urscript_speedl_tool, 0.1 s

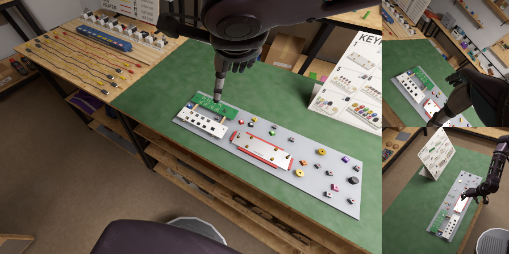R 67 225 267, 0 100 0, 39 0 92, 81, tips 13 -10 103, 18 89 104, 3 90 105, -11 90 102, -24 88 86. Base. Head 23 55. Camera 553, 0 82 57, 100 0 0

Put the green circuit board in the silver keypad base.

speedl(in_tool([0.006, 0.002, 0.001, 0.00, 0.00, 0.00]), a=5)
rq_move(0)
set_thumb([0.000, 0.000, 0.000])
set_index([0.000, 0.000, 0.000])
set_middle([0.000, 0.000, 0.000])
set_ring([0.000, 0.000, 0.000])
set_little([0.000, 0.000, 0.000])
set_base([0.083, 0.168, 0.22])
set_head([0.00, 0.00])
